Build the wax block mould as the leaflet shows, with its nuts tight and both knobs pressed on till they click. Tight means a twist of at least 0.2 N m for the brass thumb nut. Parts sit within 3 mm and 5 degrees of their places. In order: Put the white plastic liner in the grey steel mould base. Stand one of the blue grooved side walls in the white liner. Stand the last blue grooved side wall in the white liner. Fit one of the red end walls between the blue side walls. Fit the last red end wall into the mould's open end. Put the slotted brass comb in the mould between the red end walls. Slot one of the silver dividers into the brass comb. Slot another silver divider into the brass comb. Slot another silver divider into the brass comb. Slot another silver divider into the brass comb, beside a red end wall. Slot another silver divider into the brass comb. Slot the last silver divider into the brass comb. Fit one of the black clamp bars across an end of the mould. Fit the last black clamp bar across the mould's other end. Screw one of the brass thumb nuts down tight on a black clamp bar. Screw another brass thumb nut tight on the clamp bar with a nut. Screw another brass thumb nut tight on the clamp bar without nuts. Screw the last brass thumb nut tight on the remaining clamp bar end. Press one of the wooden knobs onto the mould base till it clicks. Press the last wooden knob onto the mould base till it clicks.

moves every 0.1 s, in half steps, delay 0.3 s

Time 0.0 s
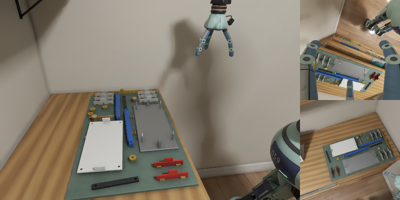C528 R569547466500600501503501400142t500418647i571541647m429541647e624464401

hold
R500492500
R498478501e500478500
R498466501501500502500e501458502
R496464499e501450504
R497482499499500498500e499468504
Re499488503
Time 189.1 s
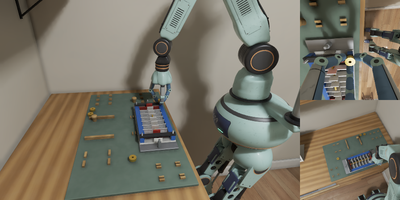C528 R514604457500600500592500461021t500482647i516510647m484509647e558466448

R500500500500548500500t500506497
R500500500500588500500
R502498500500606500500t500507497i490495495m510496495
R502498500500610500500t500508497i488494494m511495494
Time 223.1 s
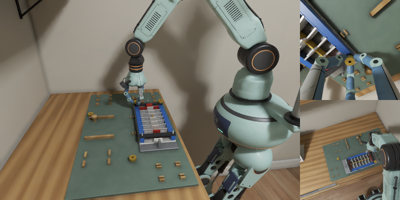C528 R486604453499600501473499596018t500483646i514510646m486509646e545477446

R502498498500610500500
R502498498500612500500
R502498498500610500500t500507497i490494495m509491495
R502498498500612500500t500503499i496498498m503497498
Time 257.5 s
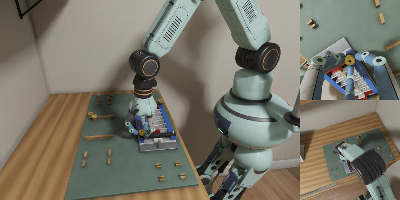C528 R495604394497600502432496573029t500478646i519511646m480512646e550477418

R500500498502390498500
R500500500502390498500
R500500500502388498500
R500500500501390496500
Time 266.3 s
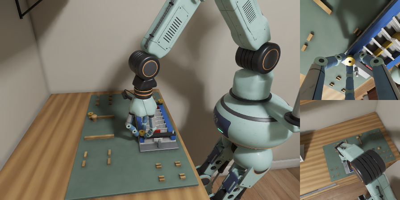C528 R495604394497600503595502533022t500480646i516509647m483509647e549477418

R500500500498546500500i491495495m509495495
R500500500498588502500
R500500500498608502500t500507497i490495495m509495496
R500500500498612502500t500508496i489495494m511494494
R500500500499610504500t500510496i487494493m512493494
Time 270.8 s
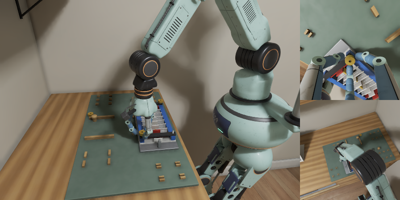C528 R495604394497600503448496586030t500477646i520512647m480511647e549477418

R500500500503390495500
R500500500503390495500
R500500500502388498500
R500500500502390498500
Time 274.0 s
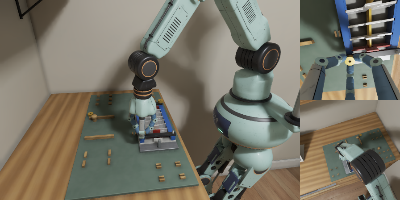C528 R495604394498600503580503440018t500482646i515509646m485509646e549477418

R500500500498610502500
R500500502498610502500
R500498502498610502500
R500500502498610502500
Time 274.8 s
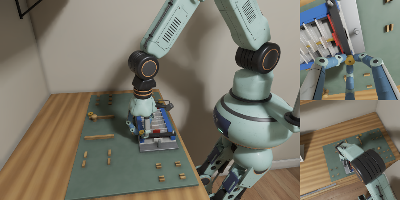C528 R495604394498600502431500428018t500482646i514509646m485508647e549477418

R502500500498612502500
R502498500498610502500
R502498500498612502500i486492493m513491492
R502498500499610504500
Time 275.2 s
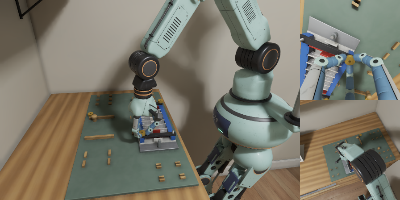C528 R495604394497600502401497514018t500482646i514509646m485508647e549477418

R500498500499612504500
R500498500496610503500
R500498500496610503500
R500498498499610504500
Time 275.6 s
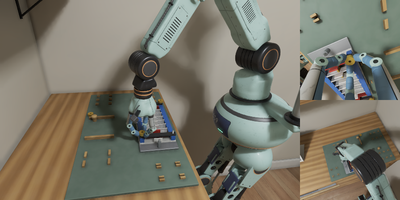C528 R495604394497600503436496577018t500482646i515509647m485508647e549477418

R500498498499612504500t500507497i490494495m510494495
R500498500498612502500t500502499i496498498m503498498
R500498500498604502500t500499500i501500500m499500500
R500500500498564502500t500497500i503502500m497501500
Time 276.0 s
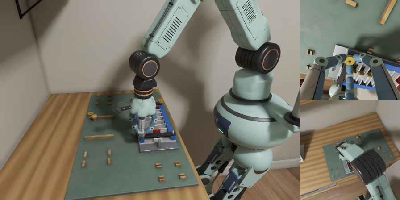C528 R495604394497600503515498599018t500482646i514509647m485508647e549477418

R500500500500522502500t500497500i503502500m497501500
R500500500500504500500
Ri503502500m498501500
Rm499501500
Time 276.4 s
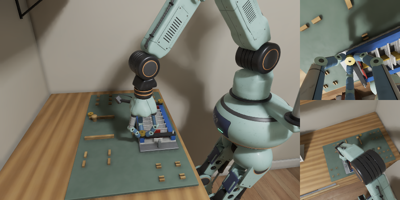C528 R495604394497600503575500566023t500480646i516510647m483509647e549477418

R500500500500492500500m499501500
R500500500502452498500t500499501i501500500
R500500500502412498500
R500500500502392498500
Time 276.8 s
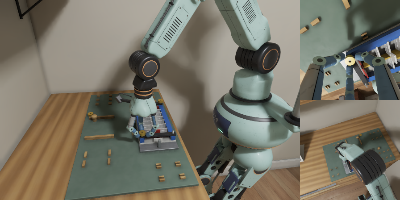C528 R495604394497600503576500565028t500478646i520512647m480511647e549477418

R500500500502388498500
R500500500502388498500
R500500500504390497500
R500500500504388497500
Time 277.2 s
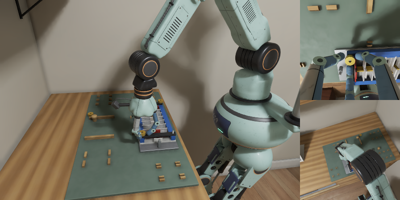C528 R495604394497600503531498595030t500477647i520512647m480511647e549477418

R500500500501388496500
R500500500501388496500
R500500500502390498500
R500500500502390498500
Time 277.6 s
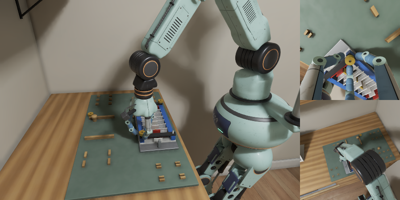C528 R495604394497600503449496586030t500477647i520512647m480511647e550477418

R500500500504390497500
R500500500504390497500
R500500500501388496500
R500500500501390496500
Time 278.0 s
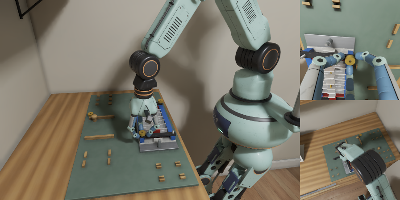C528 R495604394497600502402497519030t500477647i520512647m480511647e550477418

R500500500504390497500
R500500500504390497500
R500500500501388496500
R500500500501390496500
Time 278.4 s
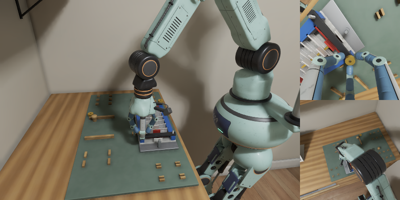C528 R495604394497600502421499439030t500477647i520512647m480511647e549477418

R500500500502390498500
R500500500502390498500
R500500500504388497500
R500500500504388497500
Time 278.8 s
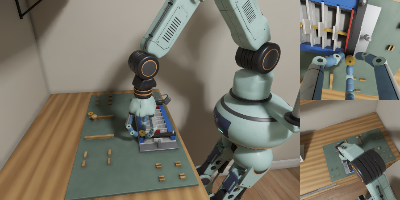C528 R495604394498600502493502400030t500477647i520512647m480511647e549477418

R500500500502390498500
R500500500502390498500
R500500500502388498500t500506500i495497500m505498500
R500500500502388498500
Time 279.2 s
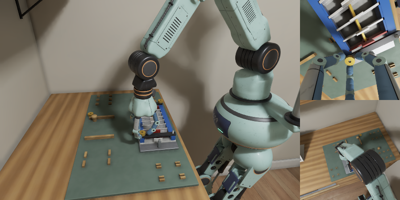C528 R495604394498600503570504429030t500477647i520512647m480511647e549477418

R500500500502398498500t500506500i495497500m505497500
R500500500502438498500t500501499i494497499
R500500500502476500500t500506497i493495496m507496496
R500500500500496500500t500515492i483489489m518491489
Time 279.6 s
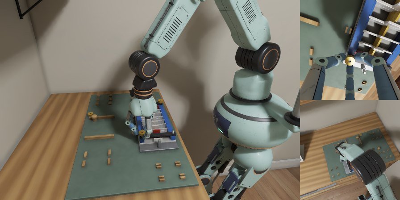C528 R495604394497600503599502514022t500481647i517510647m483510647e549477418

Rt500523487i474484481m527486481
Rt500525486i473483479m528485480
Rt500524487i474482480m527484481
Rt500523487
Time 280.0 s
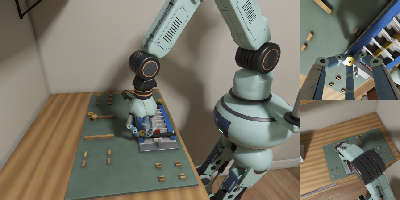C528 R495604394497600503594501533019t500482647i515509647m485508646e549477418

R500496500m526483481
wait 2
R500496500500546502500t500519491i480484486m521486487
R500496500498592502500t500518491i481485487m520487487
R500496500496606503500t500520489i478484484m522485485
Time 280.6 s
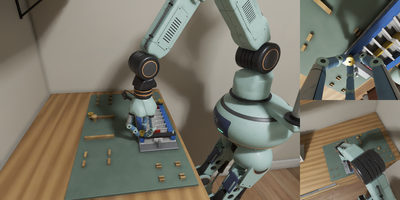C528 R495604394497600503595501533017t500484646i514509646m486509646e549477418

R500496500498608502500t500523487i474483481m524483482
R500496500498608502500t500524486i473483480m525482481
R500496500498608502500
R500496502499608504500m524482481
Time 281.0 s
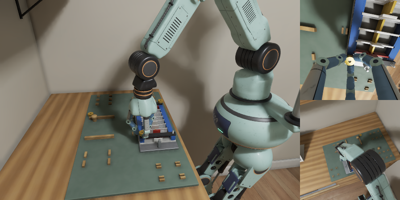C528 R495604394498600503591503459017t500483646i515508646m487510646e549477418

R500496502499608504500
R500496502496610503500
R500496502496608503500
R500496502498608502500m524481481
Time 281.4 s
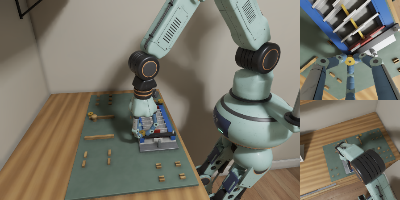C528 R495604394497600503542504409017t500483646i514508646m487510646e549477418

R500496500498610502500
R500496502498608502500
R502496502499608504500
R502496502499608504500m523480481
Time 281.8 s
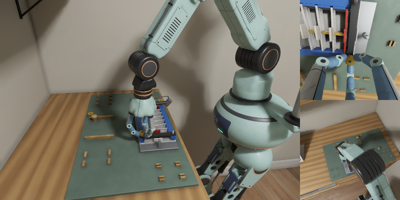C528 R495604394498600502462501408017t500483646i514508646m487509646e549477418

R502494502496608503500
R502494500496610503500
R502496500499608504500
R502496500499608504500
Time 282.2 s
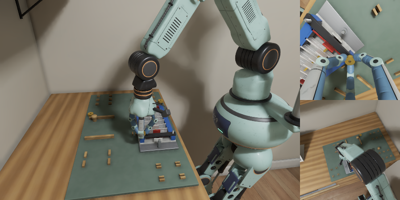C528 R495604394498600502403498475017t500483646i514508646m487509646e549477418

R502494500498604502500
R500494500498584502500
R500496500498560502500t500523487m522478481
R500494498500550502500
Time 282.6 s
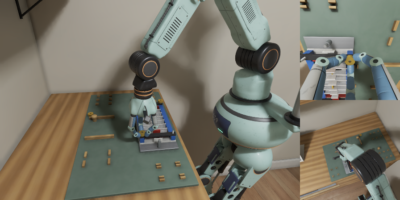C528 R495604394497600502415497552017t500483646i515507646m487510646e549477418

R500494498500546502500i471486480m520476482
R500496498500534502500
R500496498500524502500
R500494498500518500500t501524487i470487480m519475481
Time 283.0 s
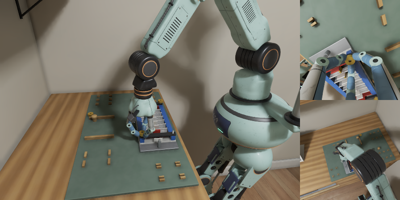C528 R495604394497600503443496582017t500483646i516506646m488511646e549477418

R500500500500498500500
hold
Rt501524486i470488480m518474481
hold
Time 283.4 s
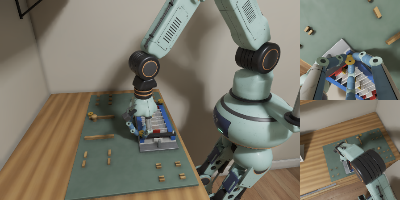C528 R495604394497600503451496587017t500483646i516506646m488511646e549477418

hold
Rt501521489i475489484m516477484
Rt500509496i488495495m508492495
Rt500499500i501500500m499500500
Rt500497500i502501500m497501500
Rt500496500i503502500m496501500
Rt500493500i505505500m492502500
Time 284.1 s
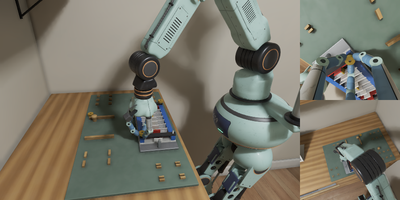C528 R495604394497600503449496586018t500483646i516507646m488511646e549477418

Rt500495500i504505500m493501500
Ri502503500
hold
R500498500i500501500
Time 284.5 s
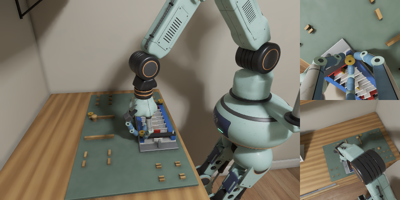C528 R495604394497600503449496586027t500478647i520509647m483513646e549477418

Rm500499500
R500486500
R498470500t500499500m499500500
R484468511500492500500
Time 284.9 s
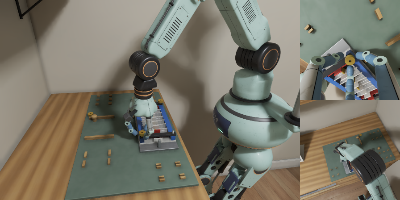C528 R495604394497600503450496586034t500475647i522512647m479513646e549477418

R465478527500482500500
R442490544500472498500
R425496556500466498500
R417498564500460498500
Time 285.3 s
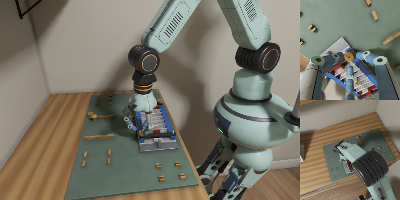C528 R493599396497600503446496584035t500474647i522513647m478513646e551475421

R415500566500458498500
R413500566500458500500
R413500564500458500500
R413500566500458500500
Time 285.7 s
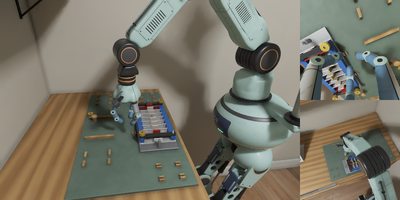C528 R477598408498600502425498566035t500474647i522513647m478513646e542481427

R413502566500458500500
R415502564500460500500
R415502564498460500500
R422510558498462502500
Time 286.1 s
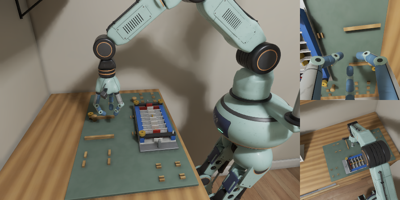C528 R460598421499600501410498543035t500474647i522513647m478513646e534489432

R436522549500468502500
R456534533500478502500
R475542519500488502500
R487534509
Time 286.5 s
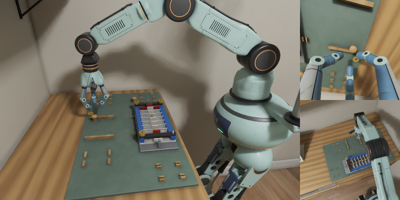C528 R442598435499600500401499514035t500474647i522513647m478513646e523504439

R496522503
R500510500
R500504500500500500500
R500500498
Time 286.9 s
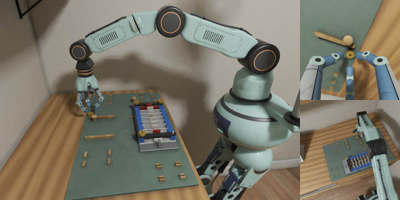C528 R435606441499600500400499503035t500474647i522513647m478513646e518516441

hold
hold
hold
hold
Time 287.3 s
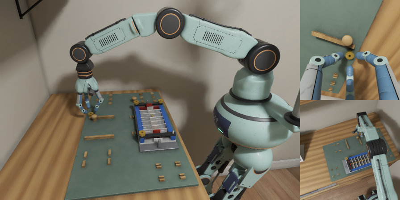C528 R435608441499600500400499503035t500474647i522513647m478513646e518517441

R500502500
hold
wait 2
R500512502500498500500
R500524502
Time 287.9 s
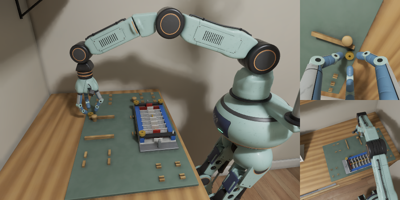C528 R435608440499600500400499503035t500474647i522513647m478513646e518517441

R500528502
R500524502
R500518500
R500510500t500505500i495497500m504498500
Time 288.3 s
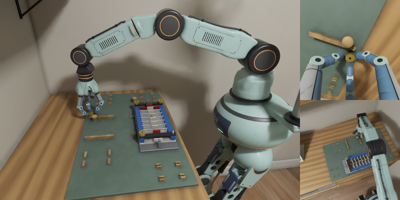C528 R435612441499600500400499502035t500474647i522513647m478513646e518519441

hold
Rt500505500i495497500m504498500
Rt500505500i494497499m504498500
Rt500505500i494497499m504498500
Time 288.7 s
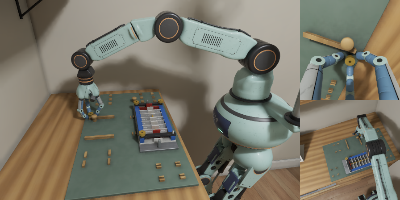C528 R435614441499600500400499502030t500478647i520511647m480512646e517520441

Rt500505500i494497499m504498500
Rt500501500i499500500m502499500
Rt500504498i494496497m505497498
Rt500508496i489493494m510494495
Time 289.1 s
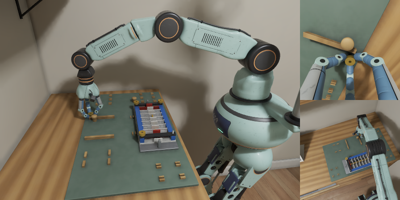C528 R435614441499600500400499502021t500482647i517510647m483510647e517520441

Rt500511494i485491491m514492492
R500498500i486492492m513492493
R500482500m512492493
R502464498500498500500i487492493
R507452496500492500500
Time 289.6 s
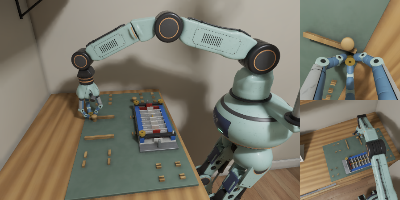C528 R435614441499600500400499502018t500483646i515509646m485509646e517520441

R515446493500482500500
R528448486500468500500
R543454479500454500500
R562468471500432500500
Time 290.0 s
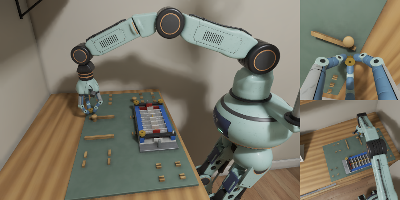C528 R436606440499600500400499497018t500483646i515509646m485509646e520512441

R578480464502414500500
R586492460502406498500
R586498458500404498500
R586500458500402498500
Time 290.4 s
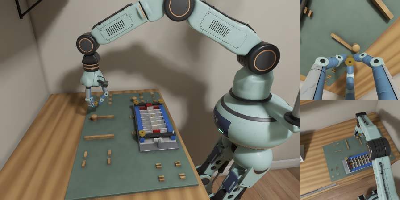C528 R445598436498600500407498464018t500483646i515509646m485509646e526500439

R587498458502402498500
R589498458502402498500
R589500458500402498500i488491493
R587500458500402498500
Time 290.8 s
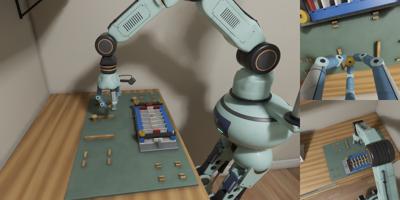C528 R464597427498600500455499411018t500483646i515509646m485509646e537485435

R586498460500404498500
R586498460500404498500
R587500458500402498500
R587500458500400498500
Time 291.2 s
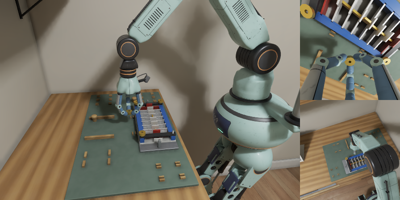C528 R484597417499600500528500404018t500483646i515508646m485509646e547476431

R586500458500402498500
R582500461500406498500
R580502464500410498500
R567506470500426498500
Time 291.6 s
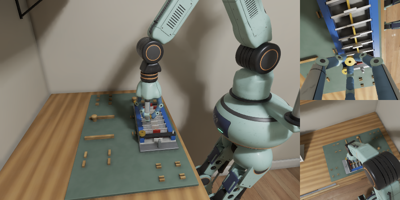C528 R505597407499600500590501457018t500483646i515508646m485509646e559467426

R550510476500444498500
R528514486500468498500
R509514494498488500500m511491493
R504510499
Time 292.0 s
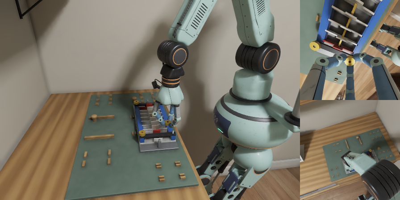C528 R520598400500600501599500512018t500483646i515508646m485509646e565465424

hold
hold
hold
R498500500502500500500
